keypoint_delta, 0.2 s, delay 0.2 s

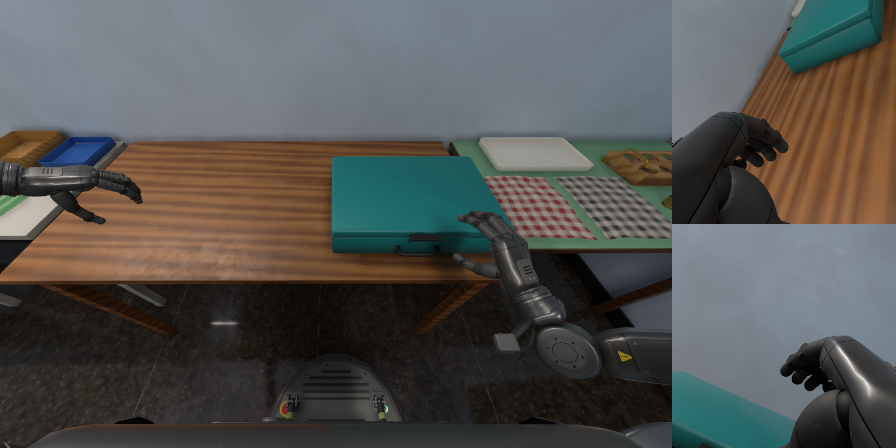R 268 392 269, -35 51 79, -1 -84 54, 74, tips 15 3 124, 21 91 125, 4 91 125, -13 91 122, -27 92 108. L -505 384 349, 17 98 13, -79 21 -58, 72, tips 15 -3 124, 21 -91 125, 4 -90 125, -13 -91 122, -27 -90 109. Base. Head 0 48. Camera 587, 0 78 62, 100 0 0

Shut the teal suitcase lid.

R506484500501507494502500503t500497500i500502500m500502500r500503500l500503499 L500500500495501496506498503t500503500i499497500m500497500r500496500l499495498 B500500500
